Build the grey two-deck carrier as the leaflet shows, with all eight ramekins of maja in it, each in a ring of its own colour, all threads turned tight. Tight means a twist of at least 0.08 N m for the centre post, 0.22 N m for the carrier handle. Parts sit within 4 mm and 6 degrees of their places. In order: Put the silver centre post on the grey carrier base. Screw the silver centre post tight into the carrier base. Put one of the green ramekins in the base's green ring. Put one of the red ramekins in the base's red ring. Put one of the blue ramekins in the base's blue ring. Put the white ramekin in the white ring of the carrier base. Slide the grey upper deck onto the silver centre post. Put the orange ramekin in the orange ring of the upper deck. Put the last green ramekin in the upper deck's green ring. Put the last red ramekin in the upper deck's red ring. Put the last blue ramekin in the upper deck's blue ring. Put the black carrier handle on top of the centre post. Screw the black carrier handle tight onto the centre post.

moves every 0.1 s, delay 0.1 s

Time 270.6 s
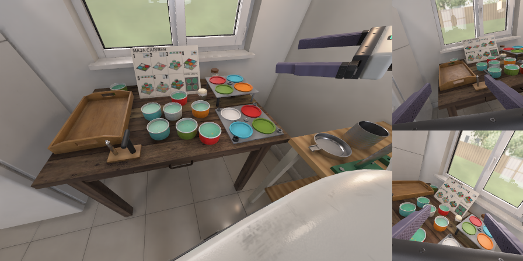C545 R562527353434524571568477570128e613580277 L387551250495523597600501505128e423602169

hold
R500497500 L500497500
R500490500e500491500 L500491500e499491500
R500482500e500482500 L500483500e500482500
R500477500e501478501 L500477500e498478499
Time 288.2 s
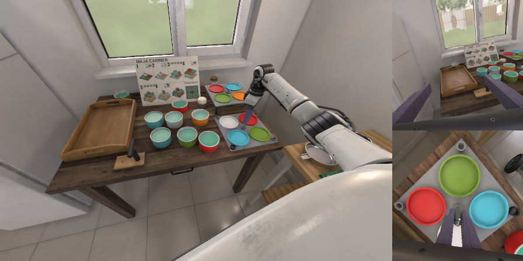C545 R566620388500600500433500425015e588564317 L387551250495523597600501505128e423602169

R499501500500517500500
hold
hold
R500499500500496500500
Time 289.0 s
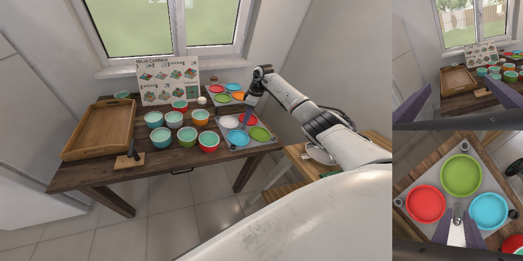C545 R566621387500600500454500411026e588564316 L387551250495522597600501505128e423602169

R500500501500445500500
R500500500500445500500
R500500500500445500500
R500500500500445501500
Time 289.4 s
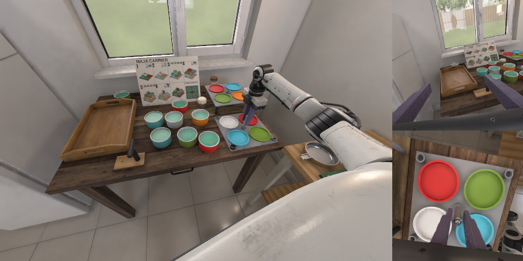C545 R566621387500600500536500407026e590561317 L387551250495523597600501505128e423602169

R500500500500445501500
R501500500500445500500
R500499500500445500500e500499501
R500500500500445500500
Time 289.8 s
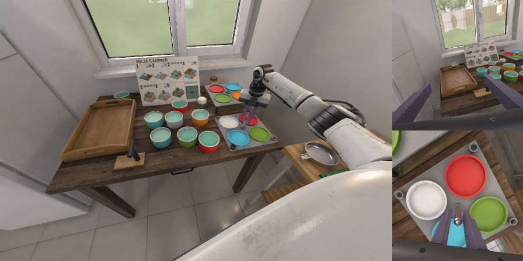C545 R566621387500600500594500465026e591559317 L387551250495522597600501505128e423602169

R500501500500445500500
R500500501500445500500
R500499500500445501500
R500500500500445501500
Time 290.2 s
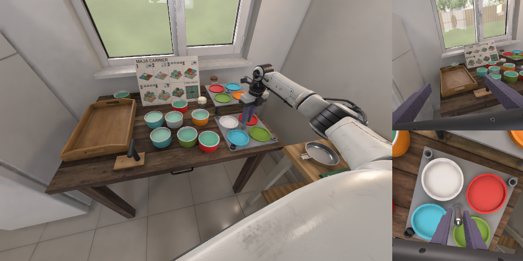C545 R566620388500600500588500548026e591558317 L387551250495522597600501505128e423602169

R500500500500445500500
R500500500500446500500
R500500500500445500500
R500500500500445500500
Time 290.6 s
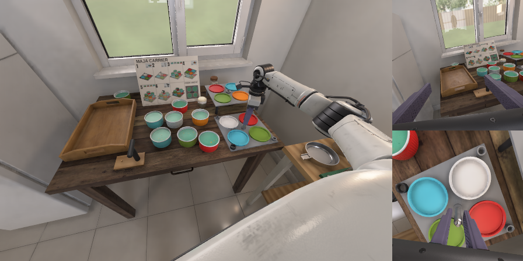C545 R566620388500600500522500597026e592556317 L387551250495523597600501505128e423602169

R500500500500445500500
R500500500500446500500
R500500500500452500500
R500500500499461500474
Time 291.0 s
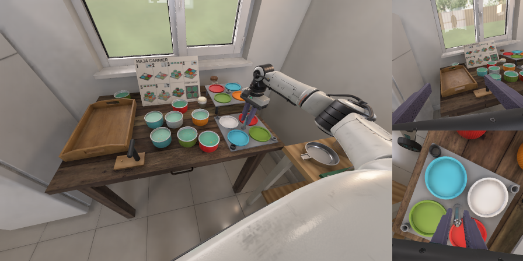C545 R566620388500600500443500582026e593554317 L387551250495522597600501505128e423602169

R500500500499478500500
R499500500500493500500
hold
hold
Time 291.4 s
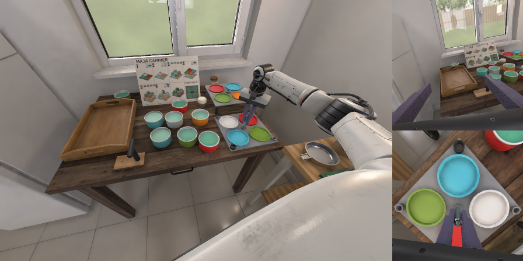C545 R566620387500600500422500563015e593554317 L387551250495522597600501505128e423602169

hold
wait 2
R500500500500524500500
R500500500500548500500
R500500500500555500500
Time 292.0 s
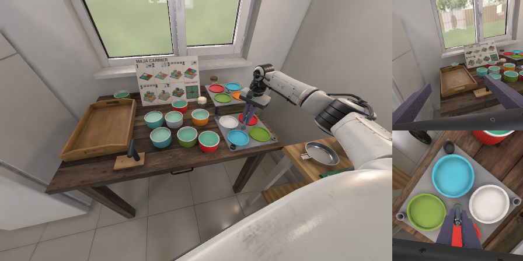C545 R566620387500600500441500581015e593554317 L387551250495523597600501505128e423602169

R500500500500556500500
R500500500500556500500
R500500500500556500500e497507500
R500500500500556500500
